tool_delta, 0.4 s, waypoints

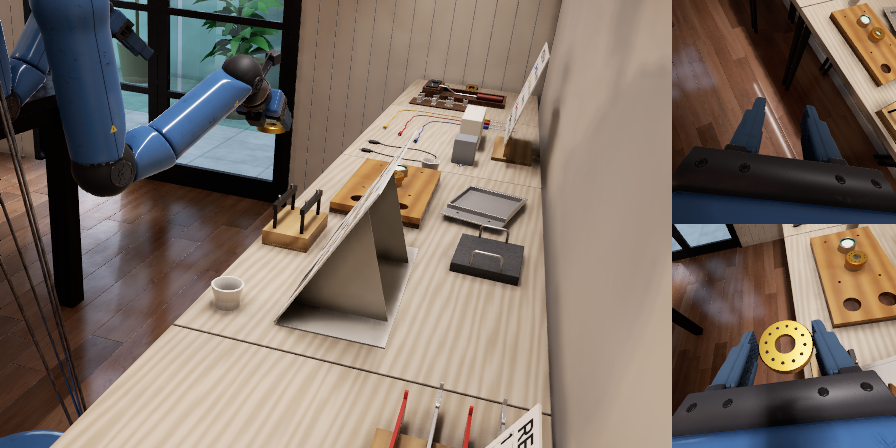R -104 367 1427, 20 56 80, 97 0 -24, 62. L -438 283 1638, 56 67 48, 65 0 -76, 42. Base. Camera 603, 4 38 92, 100 -10 0

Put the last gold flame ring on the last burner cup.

R485401620510501493490 L500500500 B500500500
